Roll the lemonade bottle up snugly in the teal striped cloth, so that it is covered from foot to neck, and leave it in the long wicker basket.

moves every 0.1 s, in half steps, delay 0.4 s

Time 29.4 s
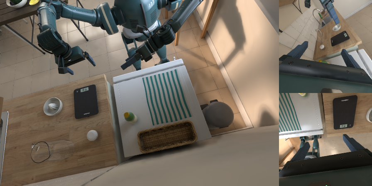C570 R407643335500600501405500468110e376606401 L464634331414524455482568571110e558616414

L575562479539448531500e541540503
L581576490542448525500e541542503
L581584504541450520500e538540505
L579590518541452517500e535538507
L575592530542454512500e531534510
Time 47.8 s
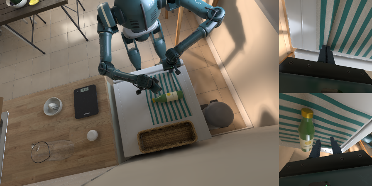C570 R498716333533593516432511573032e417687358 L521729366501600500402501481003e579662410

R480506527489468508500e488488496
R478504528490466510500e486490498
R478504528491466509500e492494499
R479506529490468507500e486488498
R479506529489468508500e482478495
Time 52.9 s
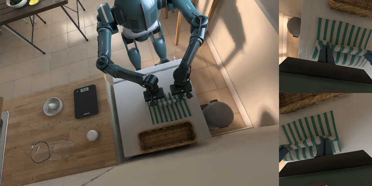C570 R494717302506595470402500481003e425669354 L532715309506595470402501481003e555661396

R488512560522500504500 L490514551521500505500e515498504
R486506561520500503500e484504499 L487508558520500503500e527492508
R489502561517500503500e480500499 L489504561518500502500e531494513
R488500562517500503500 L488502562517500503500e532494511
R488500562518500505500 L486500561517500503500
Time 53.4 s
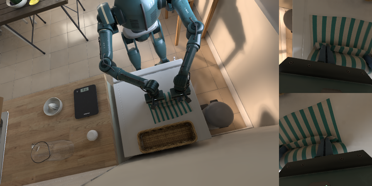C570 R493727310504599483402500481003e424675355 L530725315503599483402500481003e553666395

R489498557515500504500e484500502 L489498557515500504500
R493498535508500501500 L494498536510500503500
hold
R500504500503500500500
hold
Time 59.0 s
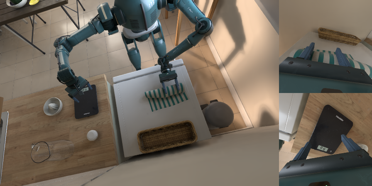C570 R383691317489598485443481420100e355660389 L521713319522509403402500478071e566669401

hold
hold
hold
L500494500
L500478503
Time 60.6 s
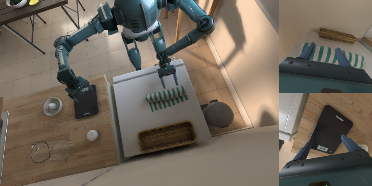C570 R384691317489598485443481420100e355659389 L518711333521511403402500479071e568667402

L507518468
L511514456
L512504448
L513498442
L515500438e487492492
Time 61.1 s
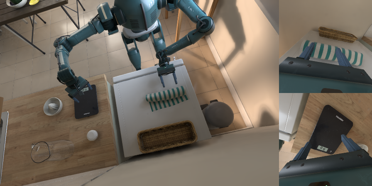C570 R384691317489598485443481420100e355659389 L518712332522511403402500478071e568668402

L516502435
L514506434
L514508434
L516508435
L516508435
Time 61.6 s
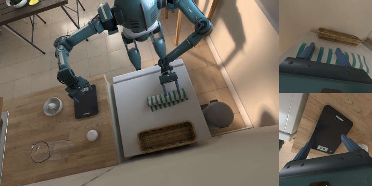C570 R383691317489598485443481420100e355659389 L521713316522510403402500478071e564668400

L514510436
L512510450
L507506468
L502492486
L500478500e504478499
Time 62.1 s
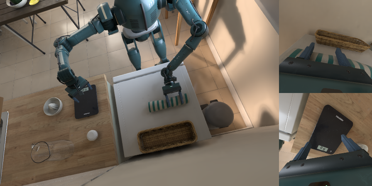C570 R383691317489598485443481420100e355659389 L526713297522510403402500478070e557671397

L494470526e517468503
L486476554
L482490569
L481500574
L482510571
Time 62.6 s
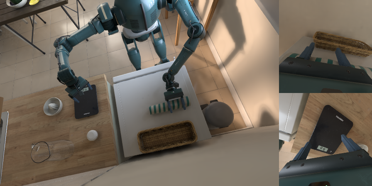C570 R384691317489598485443481420100e355659389 L527711292522511403402500478071e556670396

L485518562
L492516537
hold
hold
hold
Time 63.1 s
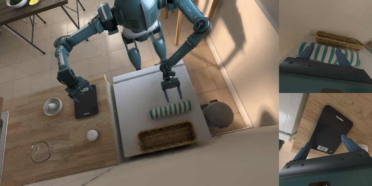C570 R384691317489598485443481420100e355659389 L522710311521511403402500478071e564667400

L498500501
Le496496498
hold
hold
L528484529508500501500
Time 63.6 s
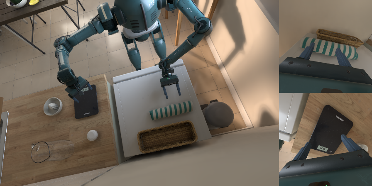C570 R384691317489598485443481420100e355659389 L521711314522511403402500478071e565667400

L555464557518502505500
L567454568521502505500e581432560
L565456569521502505500e575432569
L564456567522502504500
L562458564520502503500
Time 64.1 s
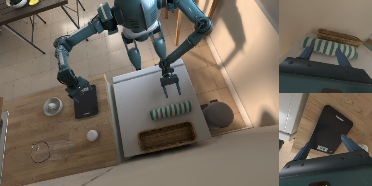C570 R383691317489598485443481420100e355659389 L523710316522513403402500478071e567665402

L539474541512502504500
L512492514506500501500
hold
hold
hold
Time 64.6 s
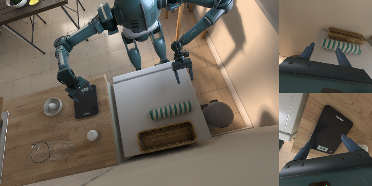C570 R384691317489598485443481420100e355659389 L542697336518533407402500481071e590647424

B500500506
B500500516
B500499527
B500499537
B500499547
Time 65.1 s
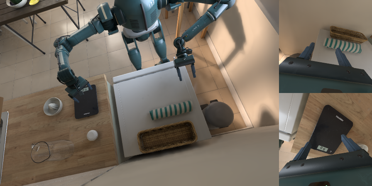C570 R384691317489598485443481420100e356659388 L543697337518534408402500480071e590647424

B500498556
B500498564
B501498569
B501498574
B500497576
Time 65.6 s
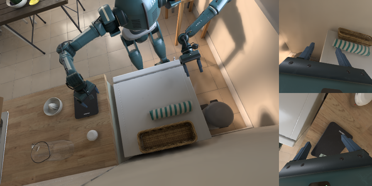C570 R404691306491598483454481413100e368659371 L558697347531534411405500467071e594647443

B500497578
B501498577
B501498575
B500498572
B500498566
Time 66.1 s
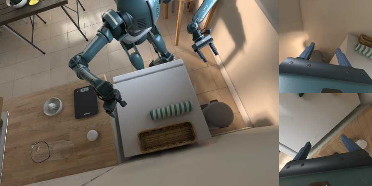C570 R448691293496598482480481404100e396659345 L585697375554534423418500443071e593647478

B500498559
B501498551
B501499542
B500499532
B500499522
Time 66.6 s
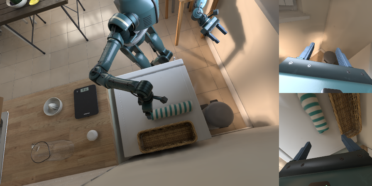C570 R489691292501598481504481402100e423659331 L602697406571534439435500424071e586647504

B500499511
hold
hold
hold
hold
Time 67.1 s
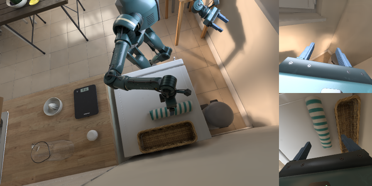C570 R514691297504598482519481404100e443659325 L609697426580534450447500415071e577647520

R515542507500496500500
R530584511500492500500
R531600510500492500500
R526594506500494500500
R518590497
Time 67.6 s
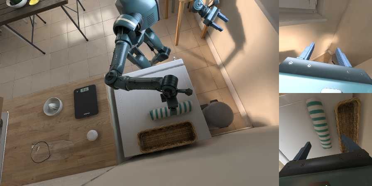C570 R514691297504598482519481404100e443659325 L609697426580534450447500415071e577647520

R510584490499498498500
R505572489
R502552489
R503528493
hold
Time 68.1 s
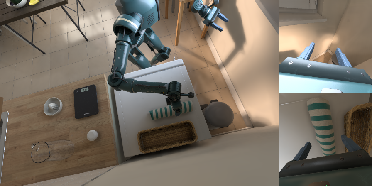C570 R521718298504598482524481405100e446665325 L609697426580534450447500415071e577647520

R500500500
R498500501500500500460
R500500500500500500460
R500500500500500500460
R500498500500500500460
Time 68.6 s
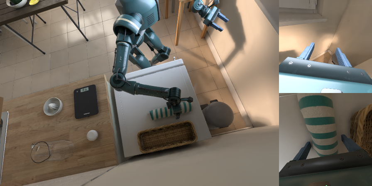C570 R522728296505598482525481405100e447666325 L609697426580534450447500415071e577647520

R500498500500500500460
R500500500500500500490
R500500500500500500490
R500500500500500500490
R500500500500500500490
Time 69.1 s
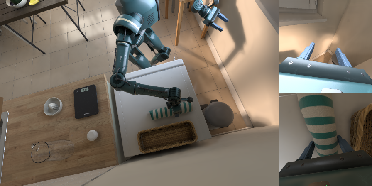C570 R522728296505598482525481405070e447666325 L609697426580534450447500415071e577647520

R500500500500500500490
R500500500500500500490
hold
hold
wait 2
R500502497
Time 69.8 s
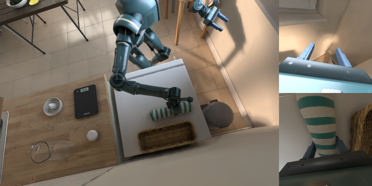C570 R522728296505598482525481405058e446666325 L609697426580534450447500415071e577647520

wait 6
R500460497
R501420494
R503398493e503476498
R496398488e507476500
R491414462500502500500e512480499 Le500500500
R484440438
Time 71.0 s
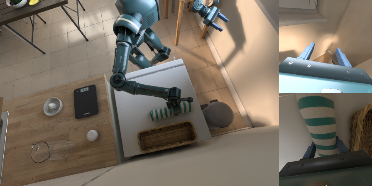C570 R522723296505598482525481405058e446665325 L609697426580534450447500415071e577647520

R479468422498502501500
R477490411498504501500
R477500408
R477502408499502498500
R477502411497504500500
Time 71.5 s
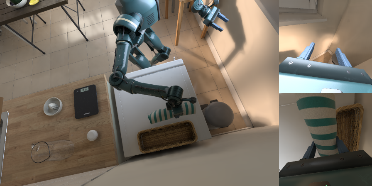C570 R520701285505598482524482405058e449661324 L609697426580534450447500415071e577647520

R477504416
R486500449
R495496482
hold
hold
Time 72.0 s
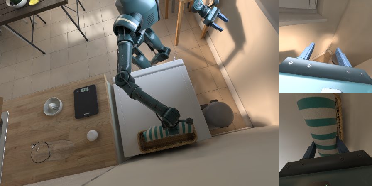C570 R513702260504598482521481404058e461660324 L609697426580534450447500415071e577647520

hold
hold
hold
R500494503
hold
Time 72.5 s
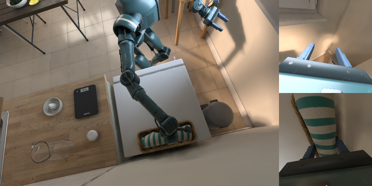C570 R512703256504598481521481404058e464660325 L609697426580534450447500415071e577647520

hold
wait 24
R500526500
R500554500
R499566498e493518497
R500562500
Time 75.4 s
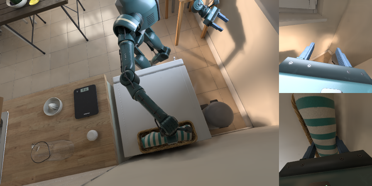C570 R512703256504598481521481404058e463660325 L609697426580534450447500415071e577647520

R501552504
R499542506
R497532507
R497524507
R499510506
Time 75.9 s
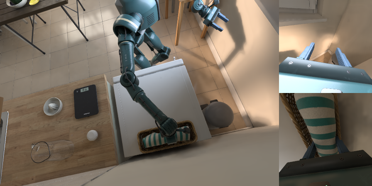C570 R512716255504598481521481404058e462664324 L609697426580534450447500415071e578646520

R500500503
hold
hold
hold
hold
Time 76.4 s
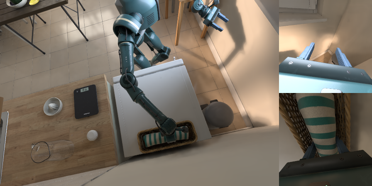C570 R511725257504598481521481404058e460667324 L609697426580534450447500415071e578646520

hold
R500498500502502499510
R500500500500500500509
R500500500500500500500
R498502501
hold
R500486503
R499464506
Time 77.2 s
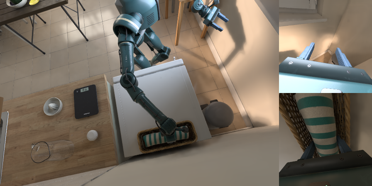C570 R511725257504598481521481404067e461667324 L609697426580534450447500415071e578646520

R498448511
R497442517
R492434523
R489426532
R479426544
